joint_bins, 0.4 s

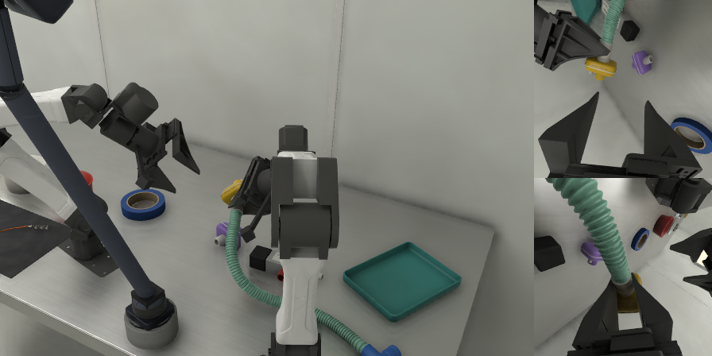R joints 40 -6 121 20 54 22, 261 13 1007, 7 82 -57, -57 51 65, 27. L joints 52 -48 130 53 108 85, 212 123 1057, 66 -34 -67, -38 62 -69, 75. Camera -454 -655 1672, 66 54 -52, 64 -77 1

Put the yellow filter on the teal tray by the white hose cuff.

104 141 93 178 148 136 58 128 128 128 129 125 125 255
